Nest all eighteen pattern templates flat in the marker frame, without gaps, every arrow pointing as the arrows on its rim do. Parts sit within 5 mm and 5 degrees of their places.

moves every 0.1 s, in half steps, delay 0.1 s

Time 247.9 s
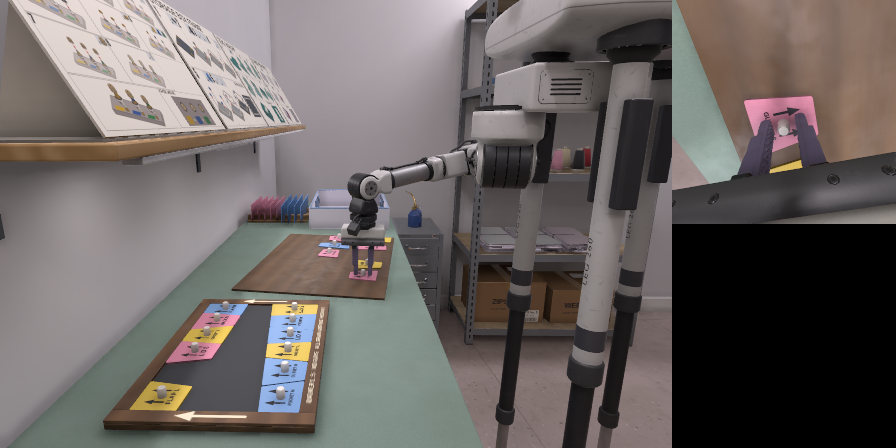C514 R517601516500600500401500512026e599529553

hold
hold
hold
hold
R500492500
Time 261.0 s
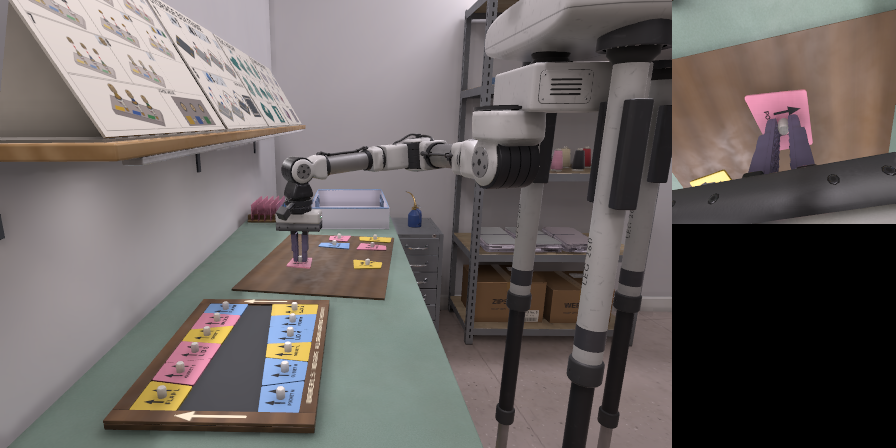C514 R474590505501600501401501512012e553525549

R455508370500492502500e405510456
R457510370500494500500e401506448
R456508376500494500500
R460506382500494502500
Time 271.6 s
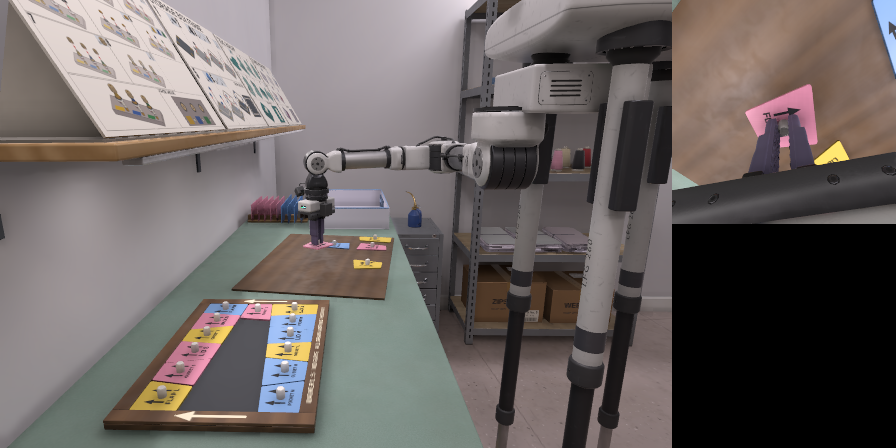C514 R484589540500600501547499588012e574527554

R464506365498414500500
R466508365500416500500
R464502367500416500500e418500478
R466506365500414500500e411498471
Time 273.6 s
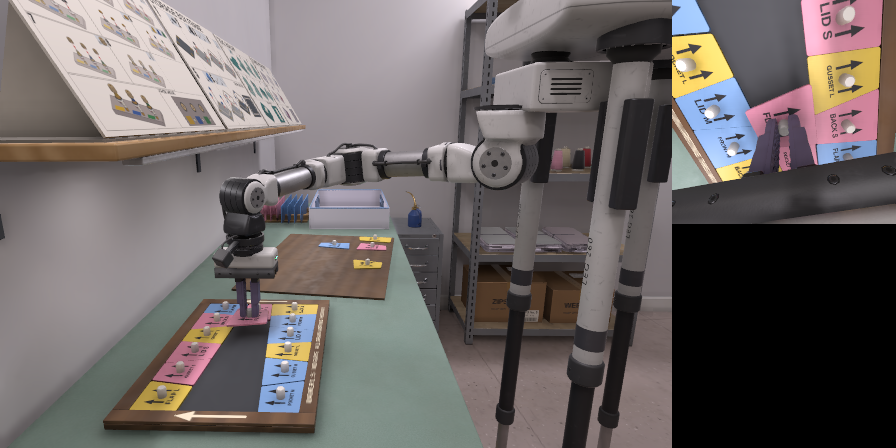C514 R458593440500600500400500503012e509529514

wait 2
R500508498
R500516498
R500522498
R498522500
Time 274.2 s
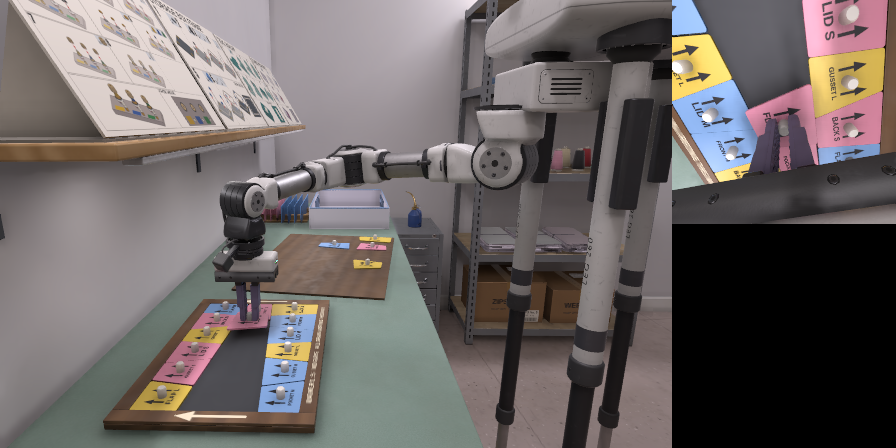C514 R458596439500600500400500503012e509530514

R500518500
R500514502
R499508508
R500504514
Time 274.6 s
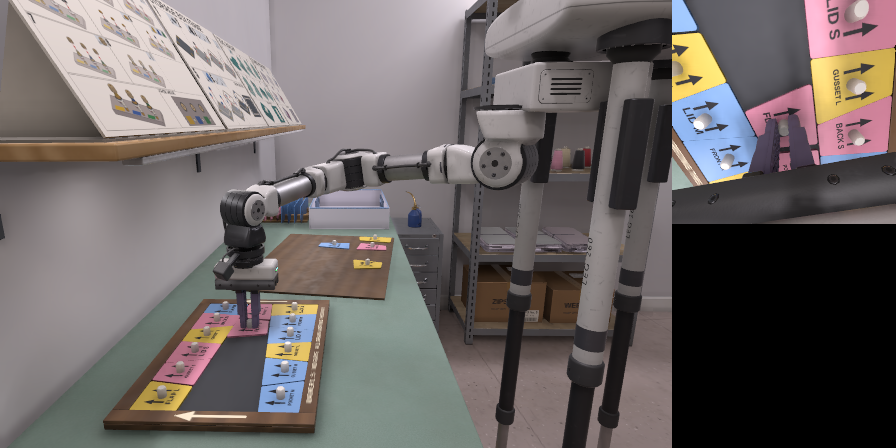C514 R458599440500600500400500503012e509532514

R500502514
R501500512
hold
hold
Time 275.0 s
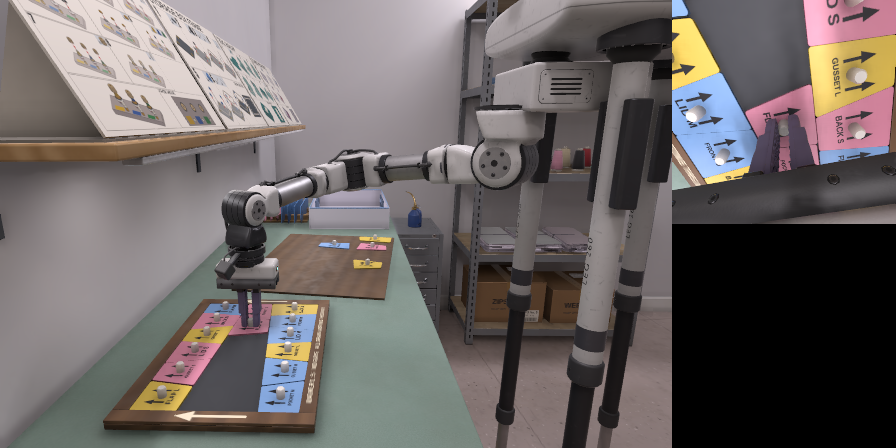C514 R458599442500600500400500503012e511532516

R500500502
hold
hold
hold
R500500500500500500514
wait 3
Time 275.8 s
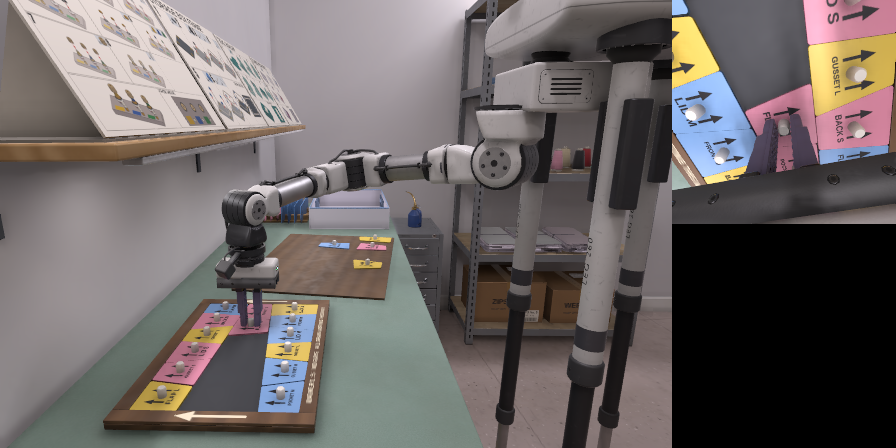C514 R458599442500600500400500503026e511532516

hold
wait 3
R500492500
R502482500
R502474502e501478506
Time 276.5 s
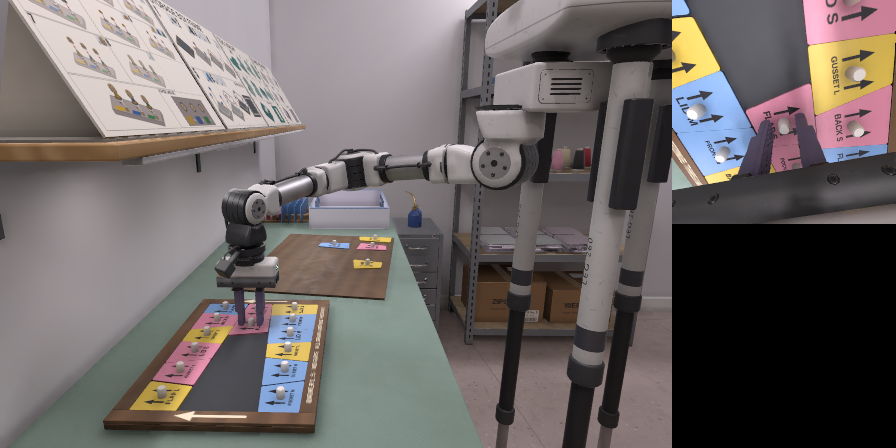C514 R458598442500600500400500503026e511532516

R503470506e503476508
R510472515500506500500
R519476526500516500500
R529484542500530500500
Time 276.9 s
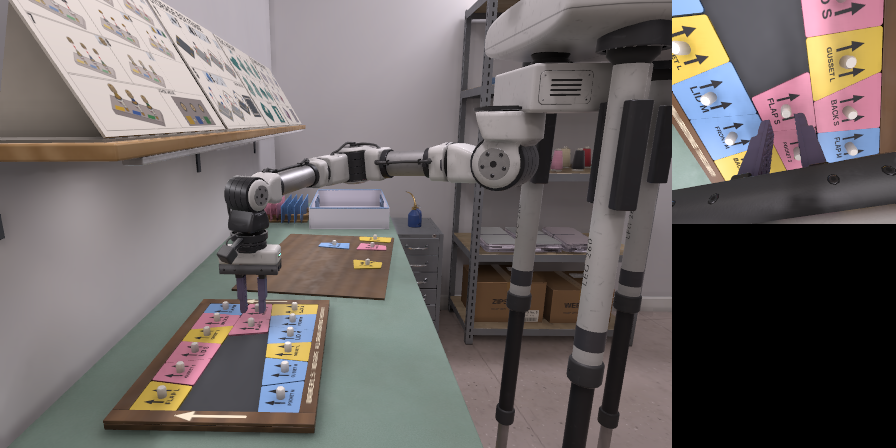C514 R460593444500600500400500506026e512528518

R536490555500544500500
R546494568500562500500
R553498577500576500500e567502564
R558500586498588500500e580502568
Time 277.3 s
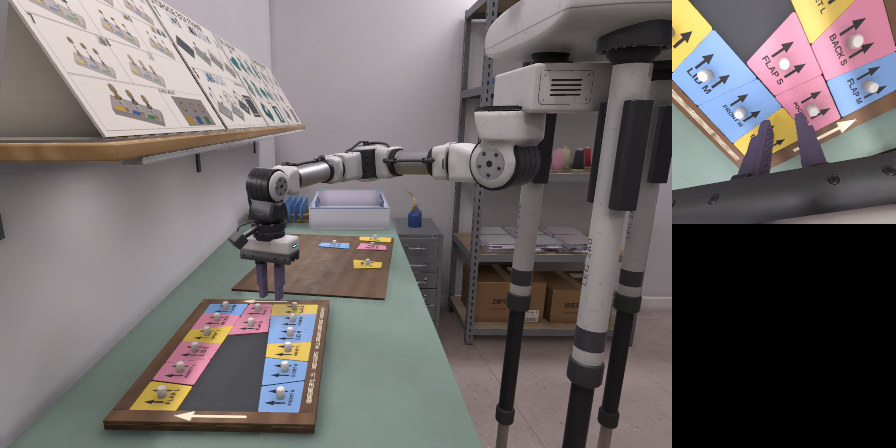C514 R469590459499600500413499549026e524528532

R562502590498594498500e589502567
R565504596500598498500e597504564
R569506601500598498500e608506559
R570504605500600500500e620510555
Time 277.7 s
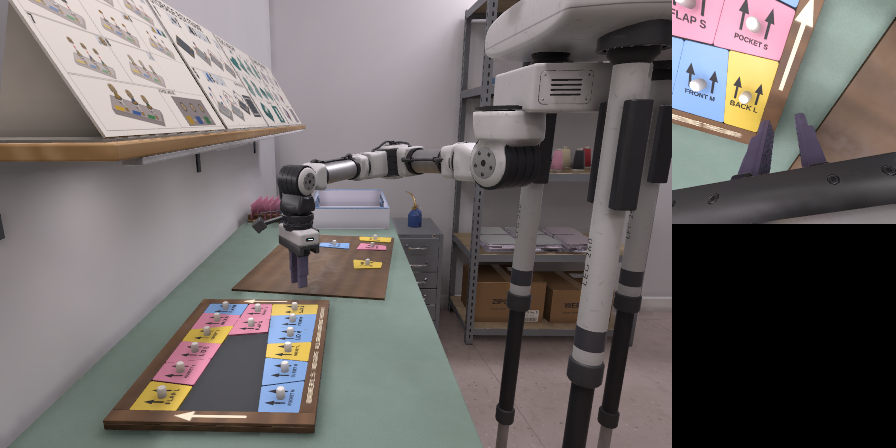C514 R483591479499600500465500594026e545529546

R570504605500600500500e624508545
R570506605500598498500e625508535
R570506603500598498500e626508525
R568506603500598500500e625506515
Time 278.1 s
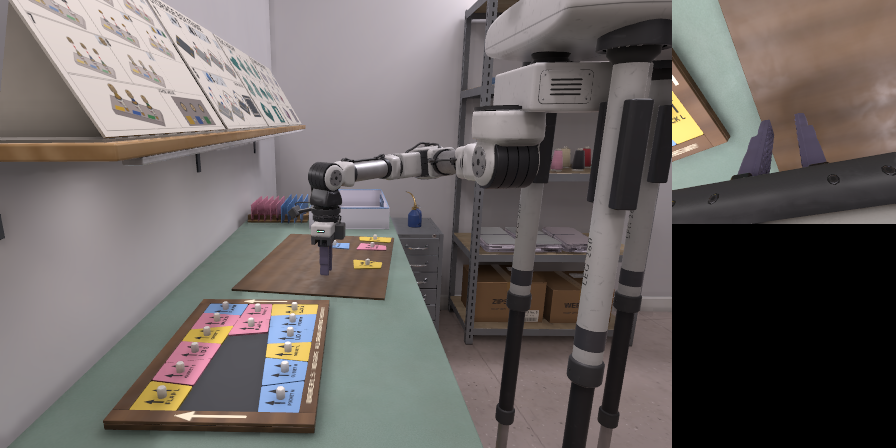C514 R497592501499600500535500593026e572531553

R567506601500598500500e622504507
R565506596500598500500
R562506590500598498500
R557506583500592498500
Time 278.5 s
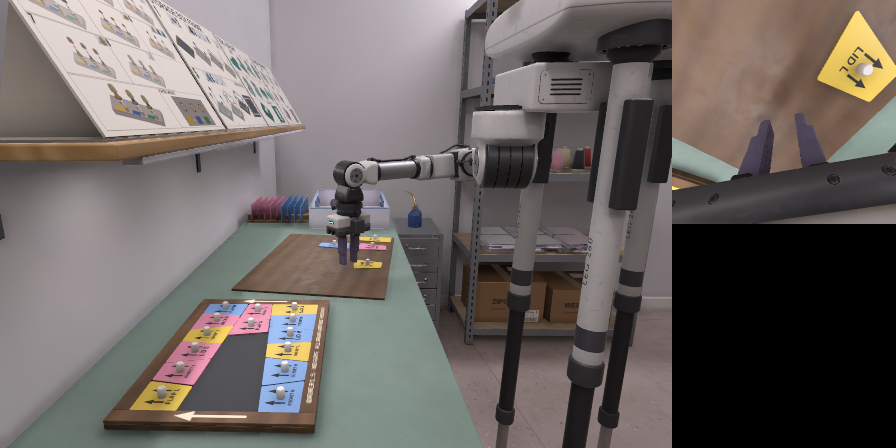C514 R511593521499600500588500547026e596533553

R550506574500584500500e574506485
R543506564500570500500e562504485
R536504553500554500500e546500487
R526504537500534500500e531502490
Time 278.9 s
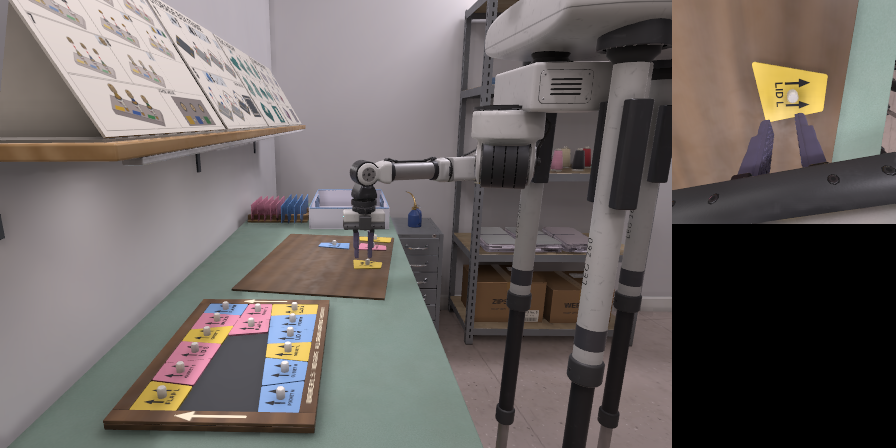C514 R520595535500600500600500496026e610535550

R515502524500520500500
R507502513500510500500
R503502506
hold
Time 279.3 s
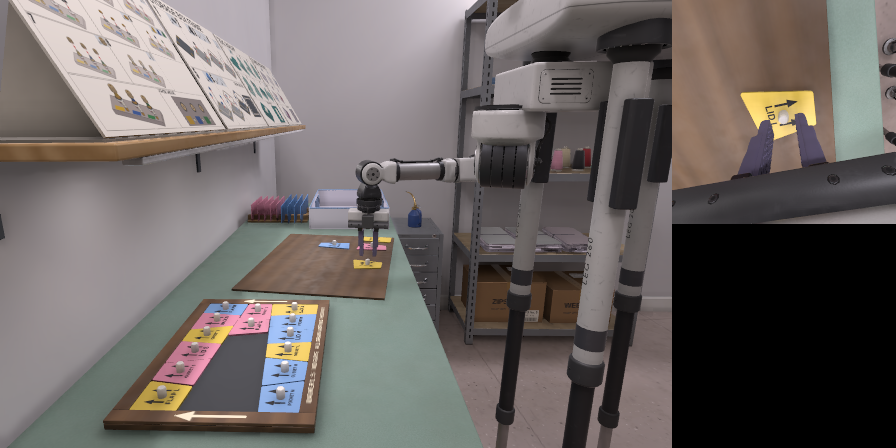C514 R522595539499600500599501487026e613535549

hold
hold
R498506498500500498500
R496514498
R498522498
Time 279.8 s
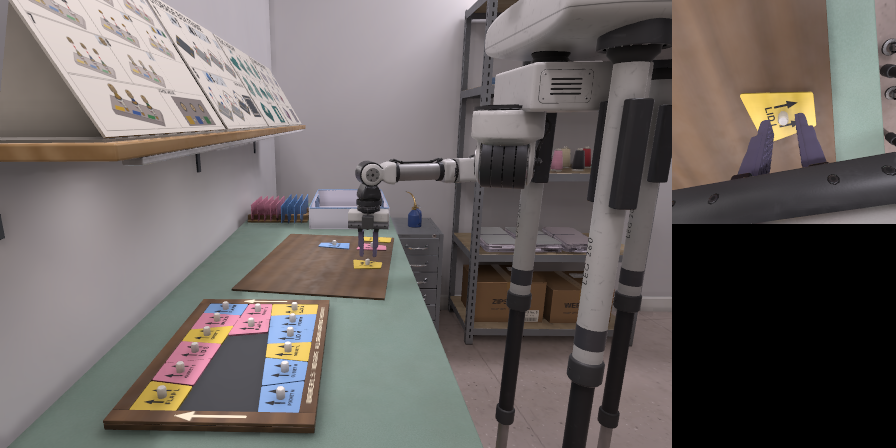C514 R522596539500600500599500487026e612535549

R498526500
R500522500
R500514500
R500506500
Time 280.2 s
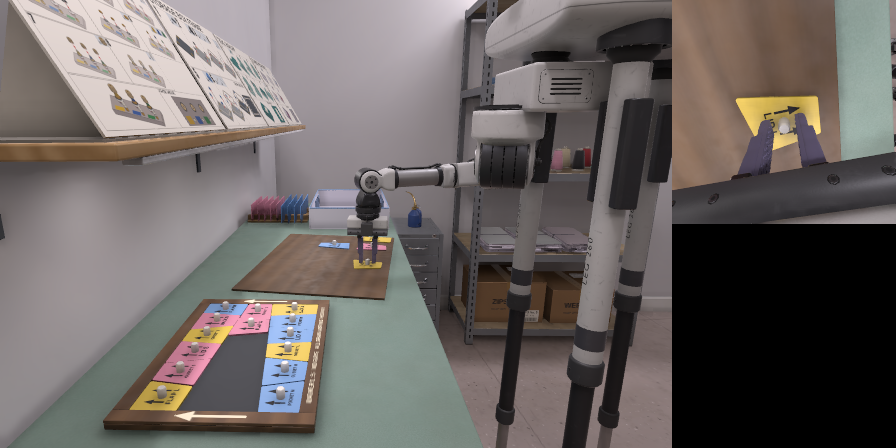C514 R522601539500600500599500487026e612538549

R500502500
hold
R500500500500500500474
hold
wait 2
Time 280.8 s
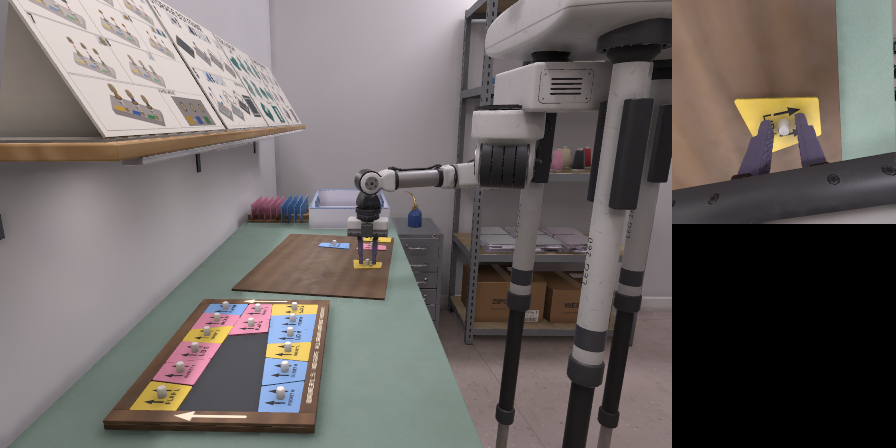C514 R522601539500600500599500487019e612538549

hold
hold
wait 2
R500490500
R500480498
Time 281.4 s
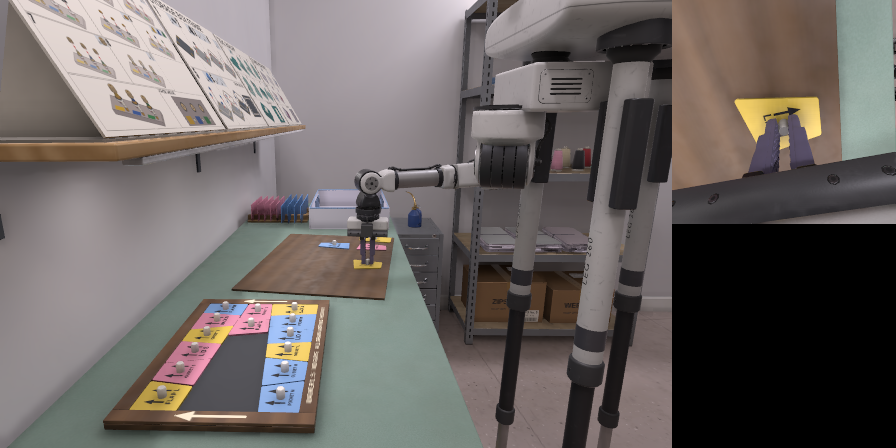C514 R522600539500600500599500487012e612538549

R498470498
R497464494
R490462481500494500500
R482466468500486500500e475478511
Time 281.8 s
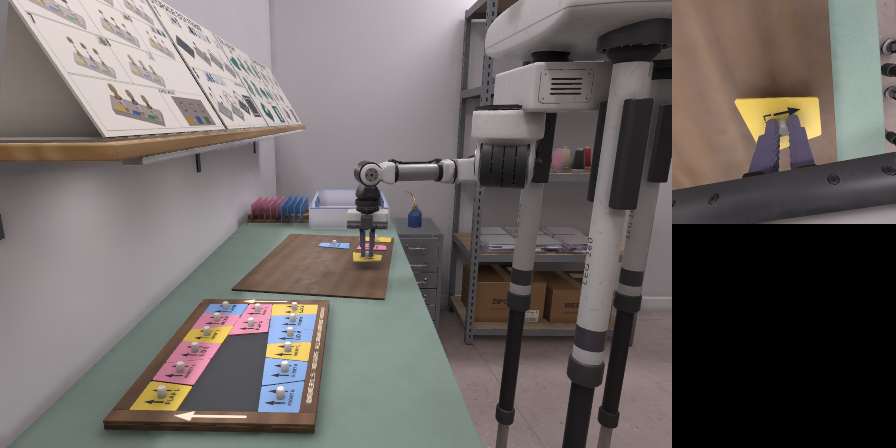C514 R521593537500600500599500488012e611535550

R470474450500470500500e458478515
R462480433500456500500
R453484418500438500500
R447490407500424500500
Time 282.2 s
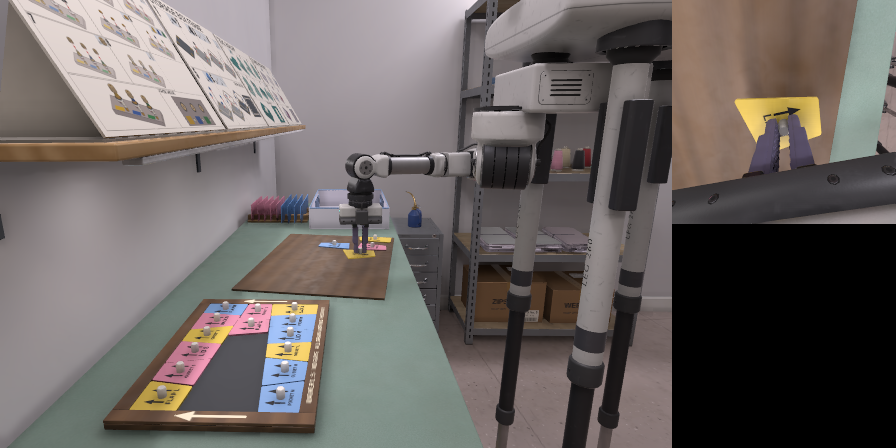C514 R514588523500600501598500519012e599532553

R442496398498412500500e392492509
R439498390498406500500e383492504
R435500385500402500500e370494494
R434502381500402500500e363498484
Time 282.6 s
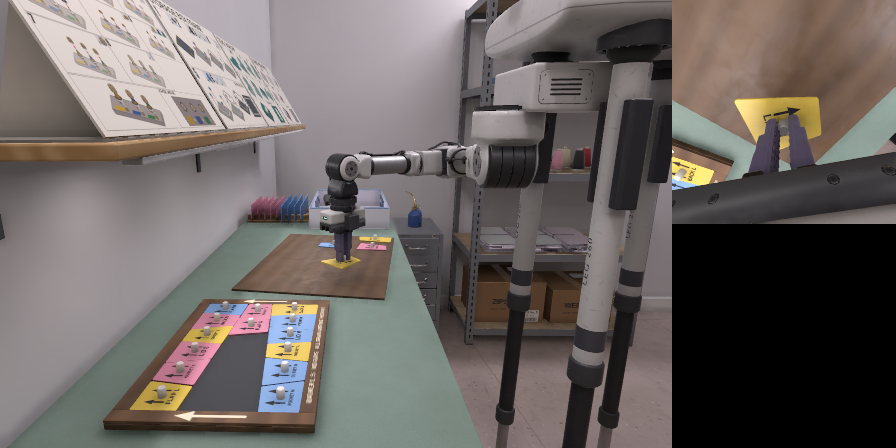C514 R503588504501600500571499570012e581530554

R434504379498402500500e362500471
R434506379498402502500e364500458
R432506379500402502500e367498448
R432506381500402502500e371500434
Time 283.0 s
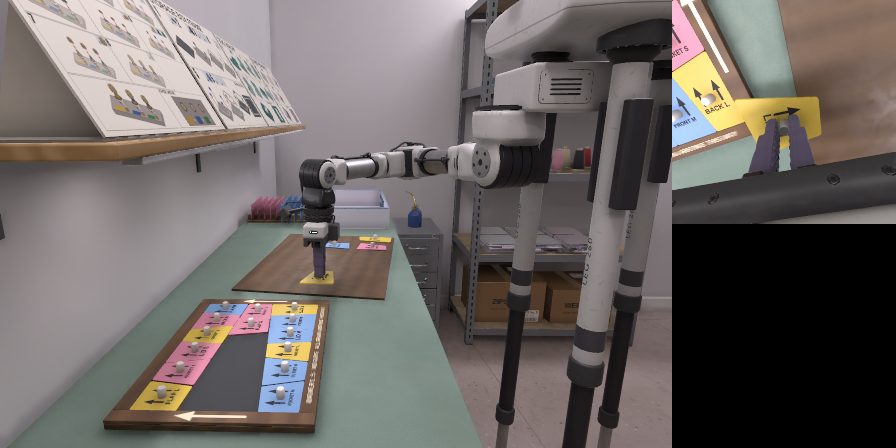C514 R487589475500600500498500600012e545530545

R432506381500402500500e376496425
R433508383500402500500e387494418
R435508385498402502500e400500411
R438506392498402502500e414500411
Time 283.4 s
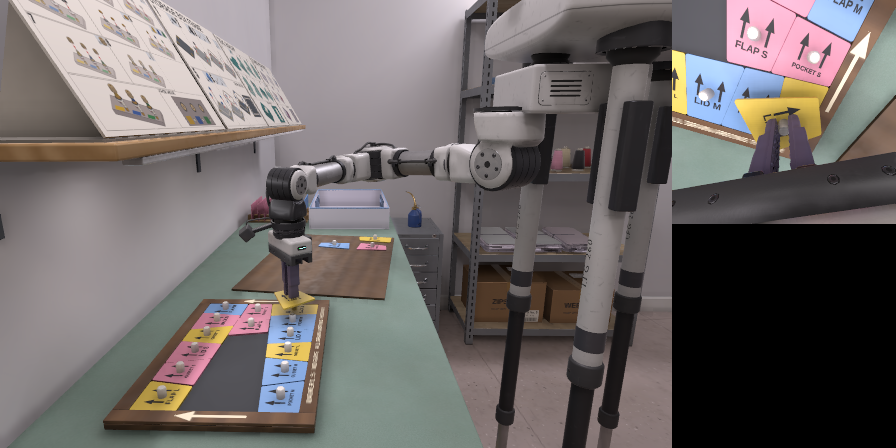C514 R473591451501600500433500574012e520529528

R443508401500408502500e426502413
R446508411500416502500e438500416
R453508424500432502500e452500428
R461508437500446502500e465498441
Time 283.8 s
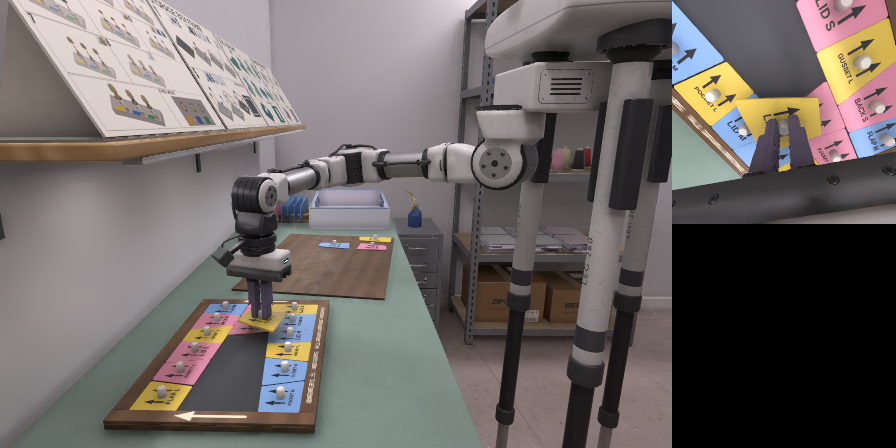C514 R463592431500600501403500522012e507529510

R473506456500466502500
R483502476500480500500
R491500489498490500500
R497500494
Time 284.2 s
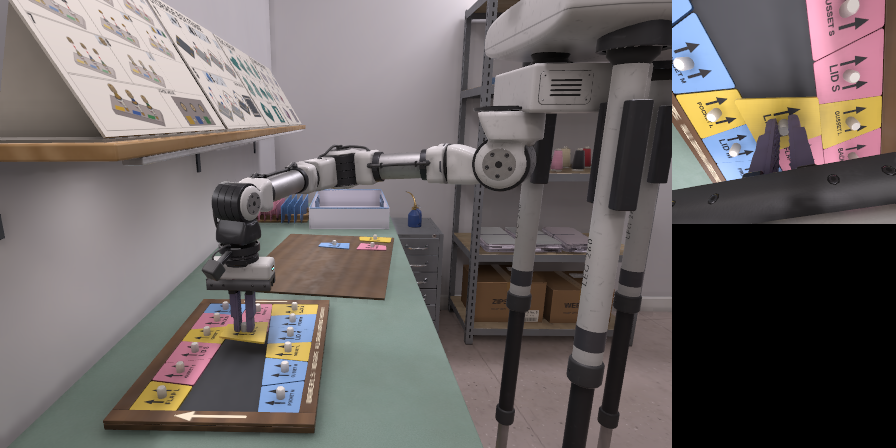C514 R459593424500600500400500504012e503529503

hold
R498500500
hold
hold
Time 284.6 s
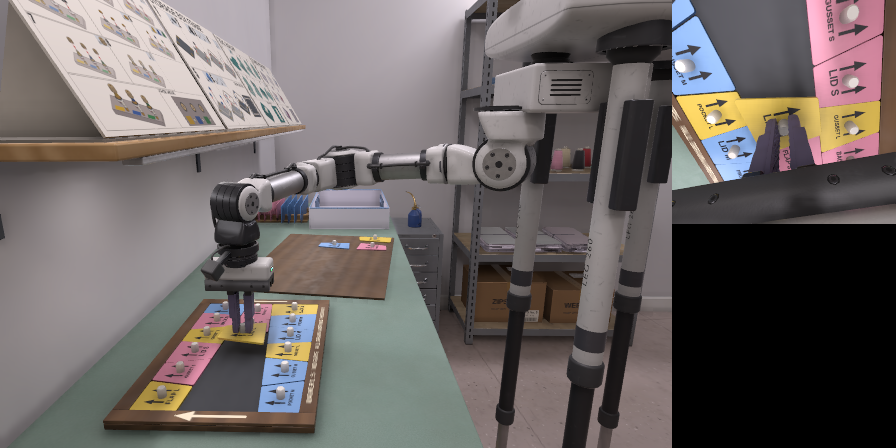C514 R458593424500600500400500504012e503529503

hold
R500508500502498500500
R500516498
R500522498
R500524498
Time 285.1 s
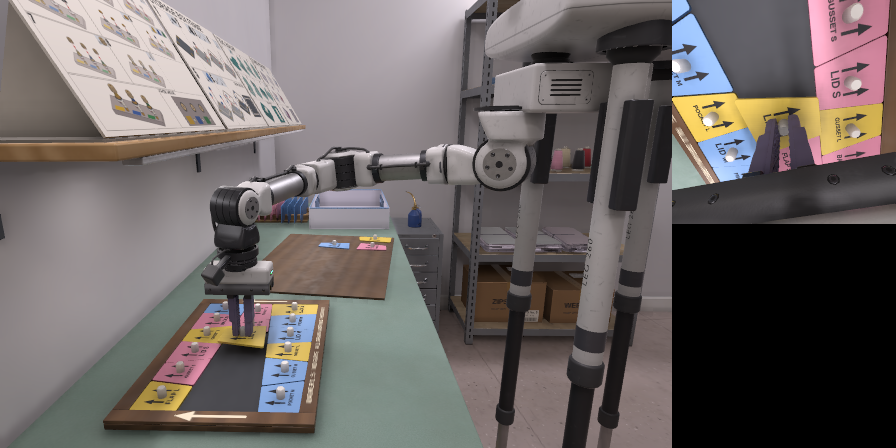C514 R458596424500600501400500503012e503531503

R500520500
R500514502
R501508508
R501504512
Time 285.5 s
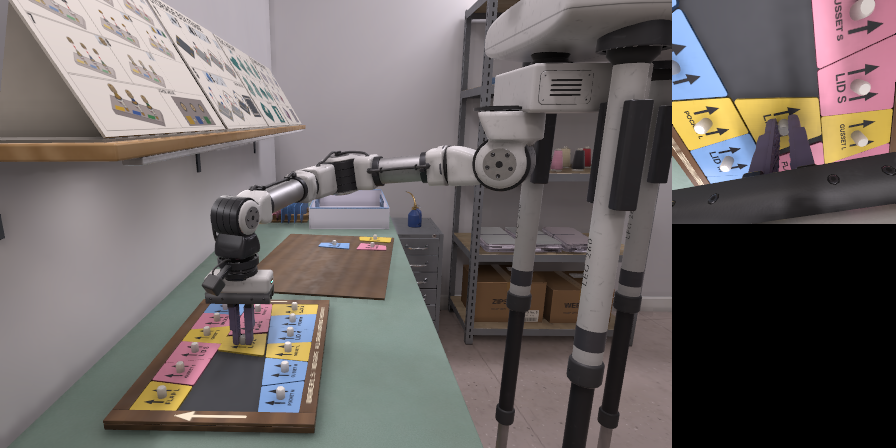C514 R458599424500600501400500503012e503533503

R500500514
R500500514
hold
hold
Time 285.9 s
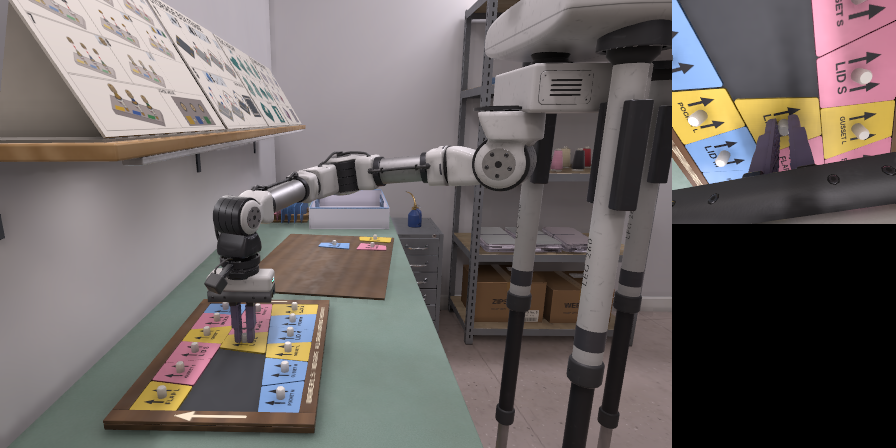C514 R458599427500600500400500503012e504533505

hold
R500500500500500500514
hold
hold
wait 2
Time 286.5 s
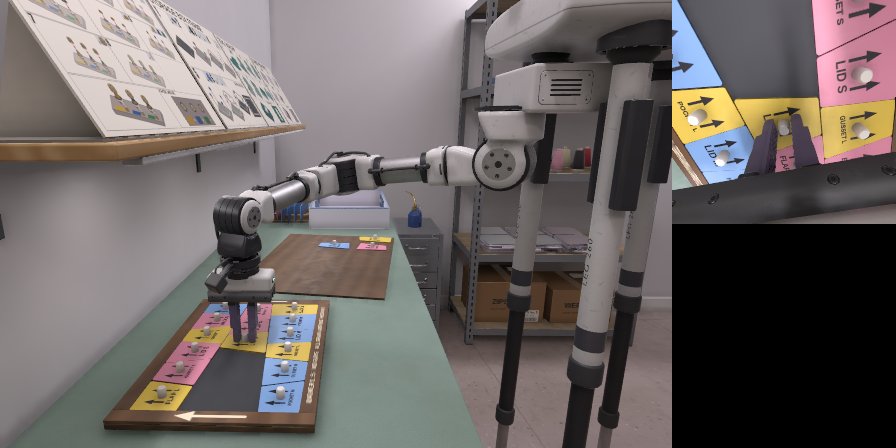C514 R458599427500600500400500503026e504533505

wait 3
R500492500
R500484502e498484500
R502474504
R503470508
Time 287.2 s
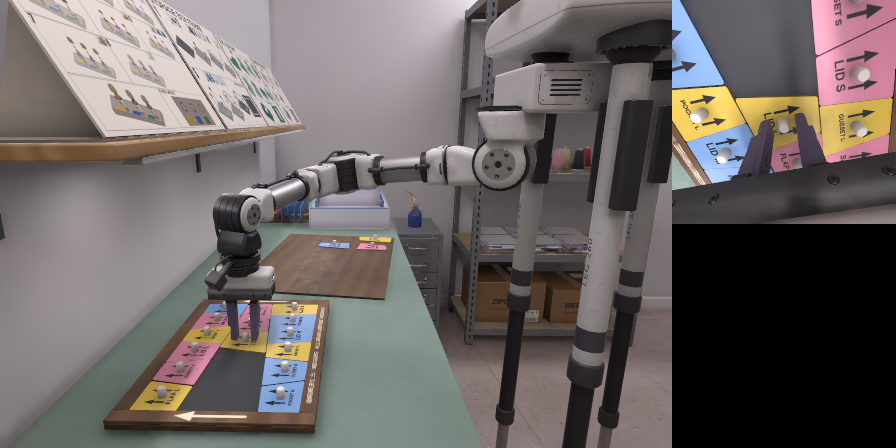C514 R458597427500600501400500503026e504530505

R512472522
R519476541
R531482564
R539488581500502500500e548490572
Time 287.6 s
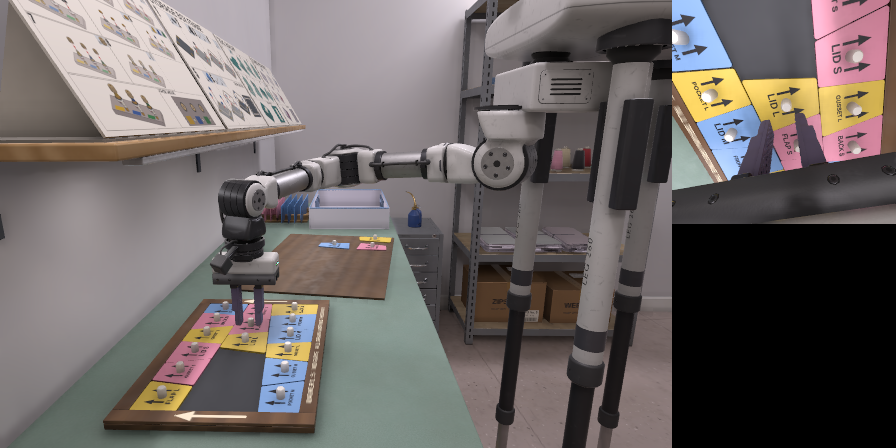C514 R461592432500600500400500503026e506529510

R547494598e564488586
R551498609500504500500e578492590
R554500619500504498500e592496592
R556502623500504498500e604496589
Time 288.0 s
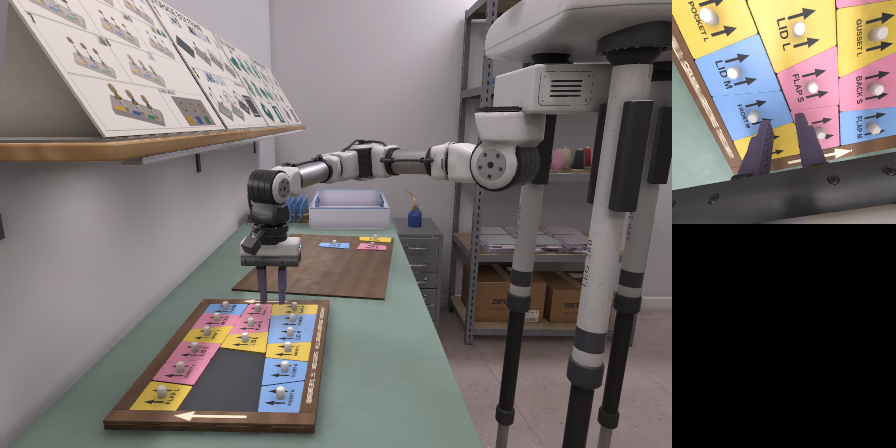C514 R471590454499600500400499505026e525527532

R557504626500504498500e613498582
R557504626500504500500e615496568
R559504626502506500500e622492561
R559504626e627496551
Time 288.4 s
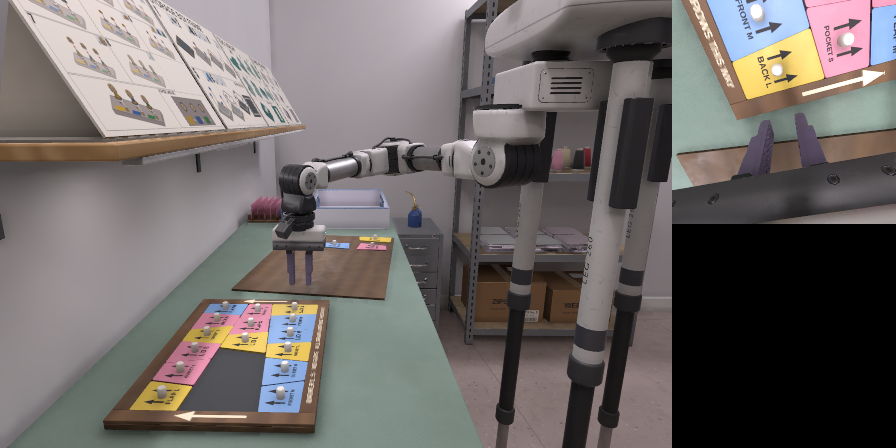C514 R483591481499600500400499508026e550526548

R559504626500504498500e626496539
R557506626500504498500e623494529
R557506626500506498500e617490518
R557504626500506500500e616490510
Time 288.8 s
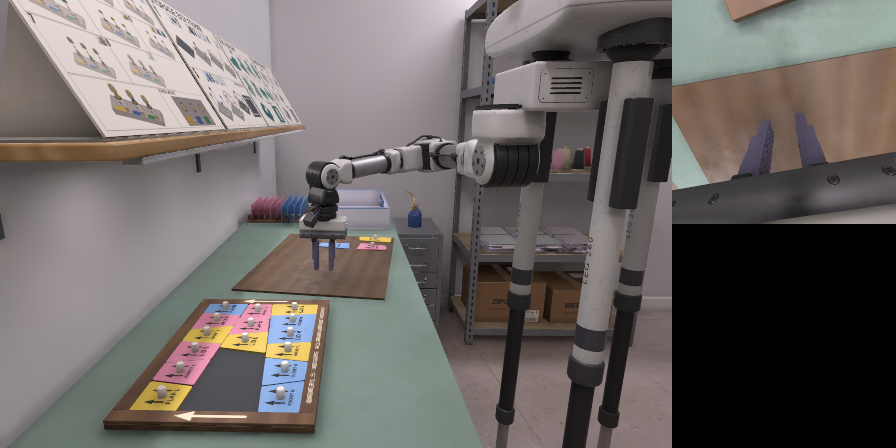C514 R494592504499600500401499511026e570525554

R557502626502504500500e609492501
R559504626502504500500e599494496
R559504626500506498500e588490492
R559506626500506498500
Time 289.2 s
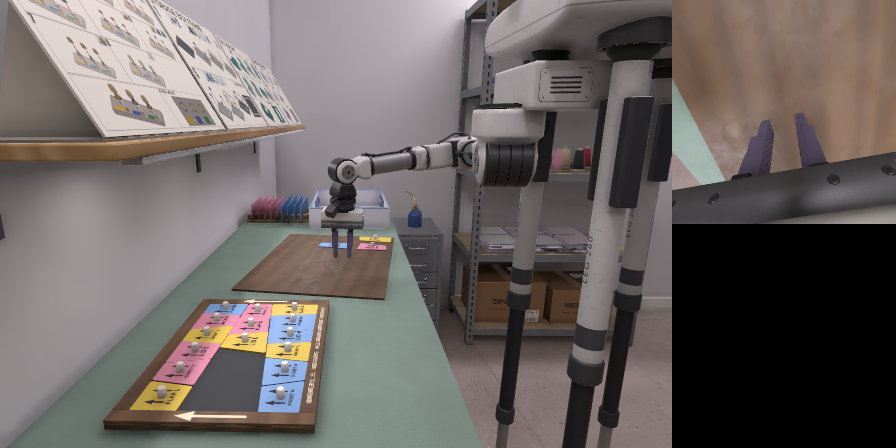C514 R507593534499600500401499515026e598524554

R556500623502504500500
R558504622502504500500e556496487
R555504615500504500500e542494489
R551506609500504500500
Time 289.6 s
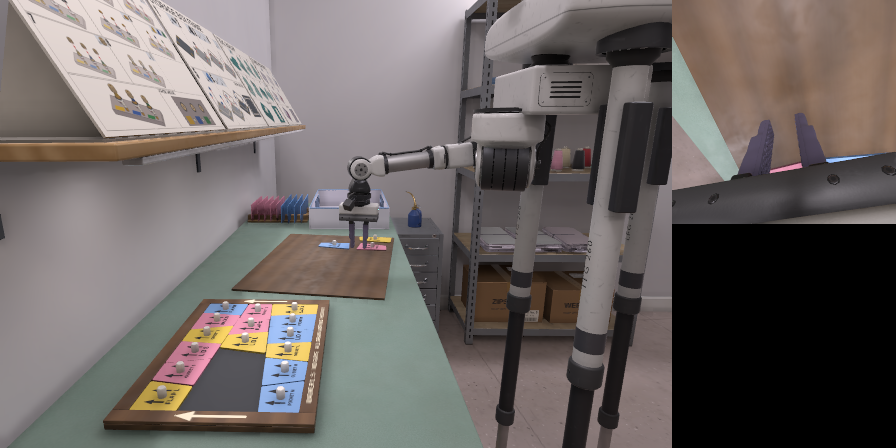C514 R519593560500600500402500518026e610523551

R545506594
R537502579502502500500
R526502555
R516502536
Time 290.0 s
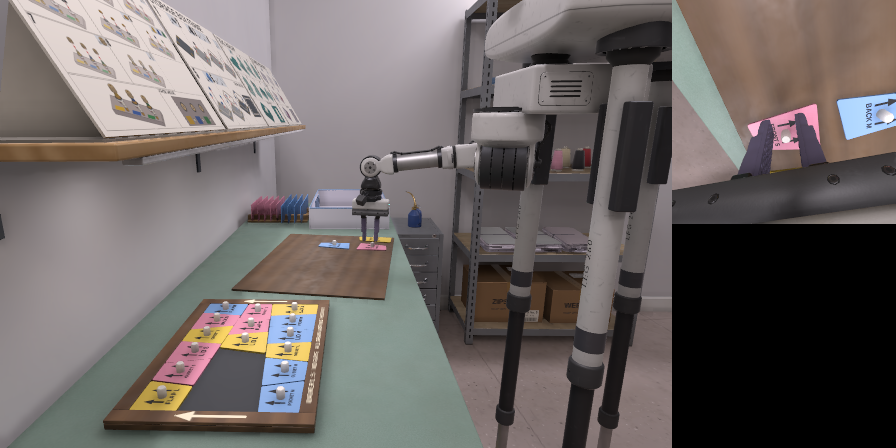C514 R528594579499600500402499520026e614525550

R508502519e500494500
R503500508
R502500502
hold
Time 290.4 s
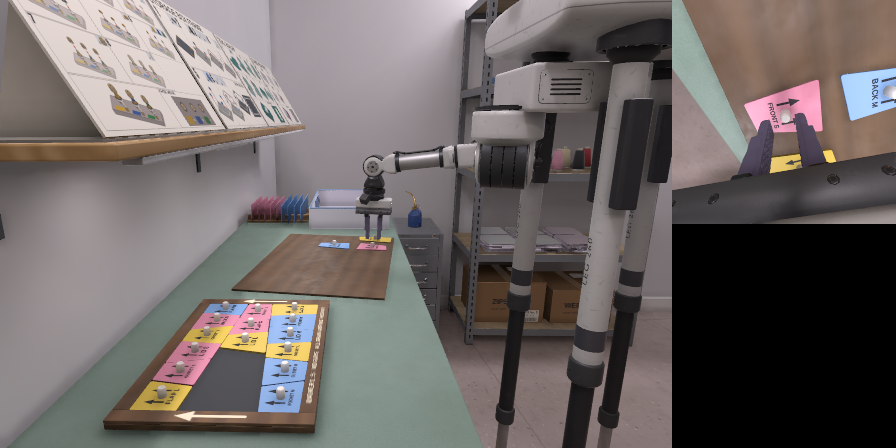C514 R529595582499600500402499520026e614524550

R500500500
hold
R500500500
R498508500
R496516500498502498500
R496522500
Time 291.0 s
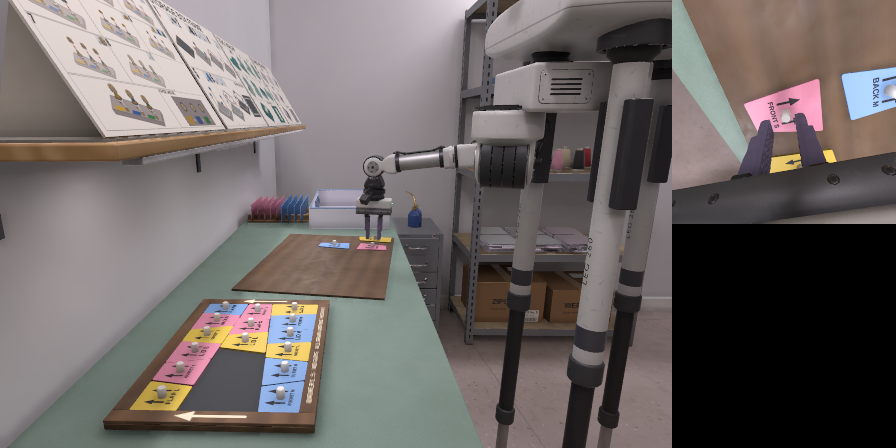C514 R529596582500600500402499520026e613525550

R498524500
R498522500
R498516500
hold
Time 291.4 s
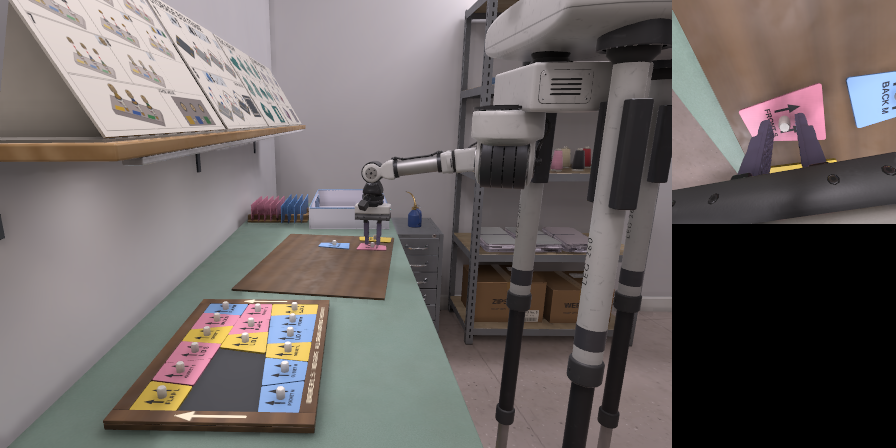C514 R528600582500600500402500521026e612527550

R500502500
R500500500500500500474
hold
hold
hold
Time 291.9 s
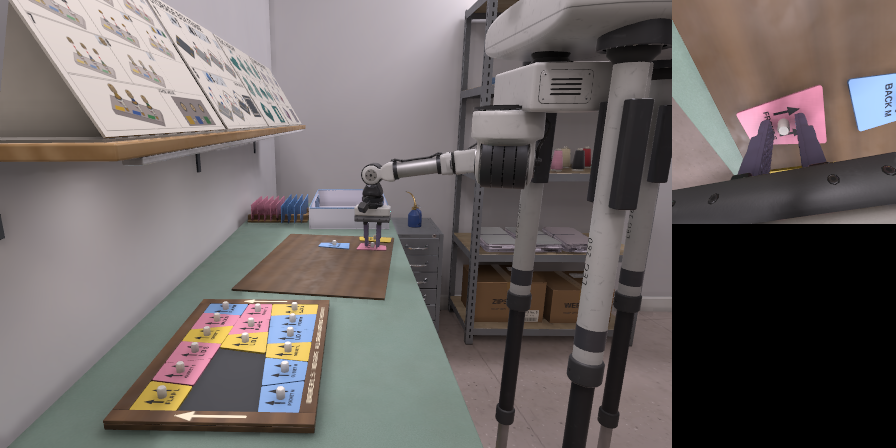C514 R528601582500600500402500521026e612527550

hold
hold
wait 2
R500490500
R500480500
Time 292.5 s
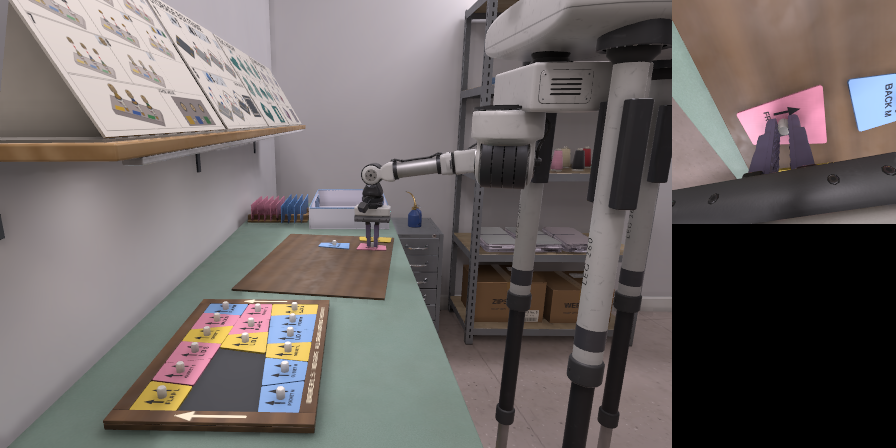C514 R528600582500600500402500521012e612527550

R500470498
R497464492
R489462475e502474500
R481464455500498500500e500476502
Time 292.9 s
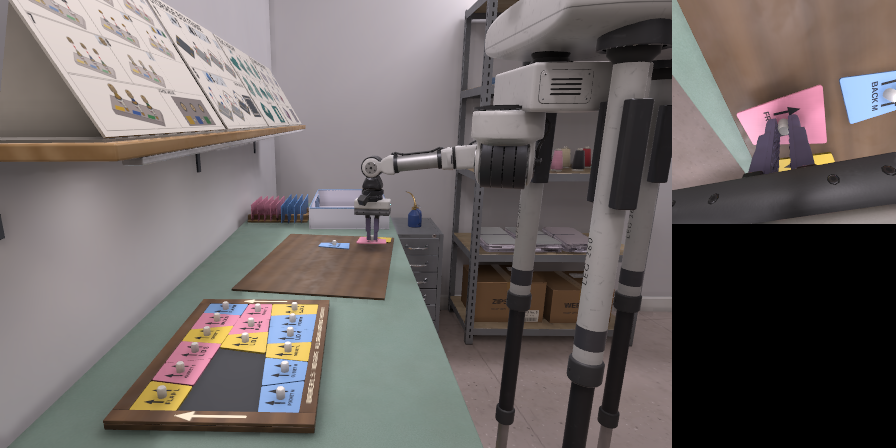C514 R528593580500600500402500521012e613523550

R472470434e494482501
R466478417e492488503
R458486400500498500500e481488506
R453490388e471490509
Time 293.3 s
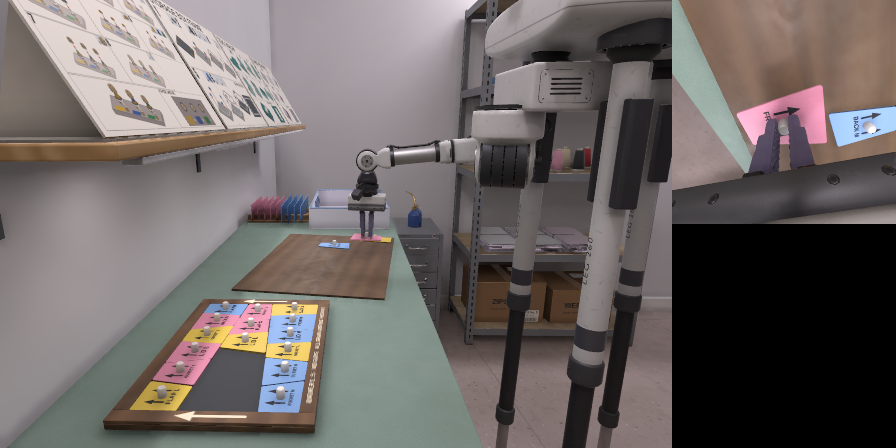C514 R521588563500600501402500519012e610520551

R450494377498496500500e458496511
R446494375498496500500
R447500373500496500500
R445502371500496500500e418504512
